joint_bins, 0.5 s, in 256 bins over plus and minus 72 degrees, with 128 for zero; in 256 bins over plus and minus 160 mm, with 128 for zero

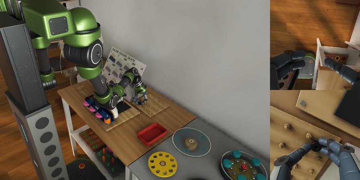R joints -22 19 75 -40 -90 -95, 574 -92 27, 0 0 -100, -44 90 0, 16, tips 0 -16 145, 12 16 146, -12 18 146. L joints 82 2 106 41 -101 104, 204 601 81, 0 0 -100, 100 -7 0, 38, tips 0 28 129, 12 -27 131, -12 -27 130. Torso joints 669. Base. Camera -333 -908 960, 60 57 -56, 71 -71 3

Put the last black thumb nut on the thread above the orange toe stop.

128 127 148 127 114 116 3 128 128 128 128 128 128 128 128 128 128 128 128 128 128 128 78 128 128 128 128 128 128 128 128 128 128 128 128 128
